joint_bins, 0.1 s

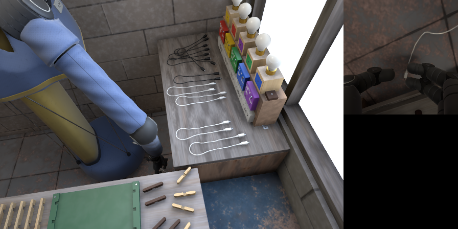R joints 29 33 -121 60 -9 -21 71, 312 -380 132, 4 -4 -100, 67 74 0, 20, tips 0 -22 159, 15 20 160, -15 20 160. Torso joints 729. Camera 297 -1047 1683, 14 57 -81, 93 -36 -10

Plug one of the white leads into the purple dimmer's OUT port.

128 128 128 128 128 128 128 33 128 128 128 128 128 128 128 128 128 121
